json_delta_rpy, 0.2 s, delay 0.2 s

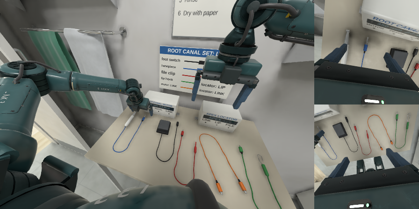R 413 -53 1160, 0 0 -100, 0 -100 0, 110. L 515 264 928, 31 2 -95, 3 -100 -1, 110. Base. Camera 110 28 1353, 74 26 -63, 33 -94 0

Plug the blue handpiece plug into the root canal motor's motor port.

{"left": {"position": {"x": 1.0, "y": 0.4, "z": -3.9}, "grip": 0.65}}
